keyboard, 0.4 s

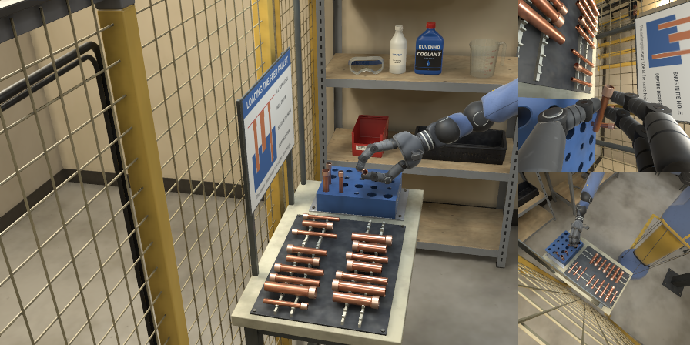R 257 824 1574, -92 37 -13, -38 -91 15, 8, tips 0 -16 176, 15 19 177, -15 11 178. Base. Camera 976, -3 46 89, 100 7 0

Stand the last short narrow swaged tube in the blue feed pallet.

> a4 w16 k39 e9 j4 x8
